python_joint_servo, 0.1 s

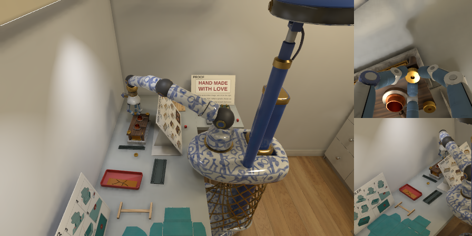R joints 22 69 -35 48 35 71 99, 578 -360 99, 0 0 -100, -84 -54 0, 19, tips 0 -18 146, 15 9 145, -16 8 146. Torso joints 578. Base. Camera 308 827 993, -1 -78 -62, -100 1 1
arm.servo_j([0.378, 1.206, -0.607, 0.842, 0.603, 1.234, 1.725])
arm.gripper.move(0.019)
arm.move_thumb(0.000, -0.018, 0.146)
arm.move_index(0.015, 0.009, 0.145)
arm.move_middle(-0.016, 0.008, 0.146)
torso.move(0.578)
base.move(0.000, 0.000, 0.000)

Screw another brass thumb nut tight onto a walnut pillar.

arm.servo_j([0.350, 1.227, -0.693, 0.842, 0.689, 1.254, 1.947])
arm.gripper.move(0.004)
arm.move_thumb(0.000, -0.002, 0.138)
arm.move_index(-0.002, -0.001, 0.136)
arm.move_middle(0.003, -0.007, 0.133)
